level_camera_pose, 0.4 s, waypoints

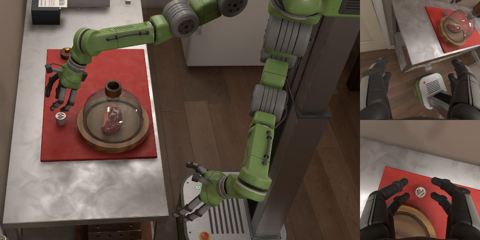R -279 1295 1278, -43 89 -18, -39 0 92, 48, tips 18 -32 146, 18 32 147, -18 32 146, -18 -32 147. L 149 1245 909, -55 73 40, 22 -33 92, 126, tips 18 74 147, 18 -74 147, -18 -74 147, -18 74 147. Base. Camera 1414, 7 72 69, 99 -10 0
R430824569457589482461500592048t500500500i500500500m500500500r500500500 L537811477445573540522467592126t500500500i500500500m500500500r500500500 B500500500

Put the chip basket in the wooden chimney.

R430838570457588481460500592048i500499500m500499500r500501500
